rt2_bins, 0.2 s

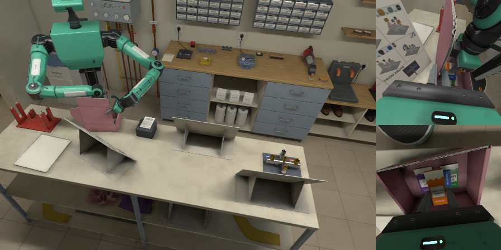R 512 78 91, 12 -5 -99, 30 95 -1, 39. L 595 128 187, -23 -79 -57, -95 31 -5, 7. Base. Camera 1946 271 1308, -68 22 -70, 27 96 4

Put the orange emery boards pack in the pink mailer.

0 130 130 105 128 128 128 188 128 128 128 128 128 128 255 128 128 128
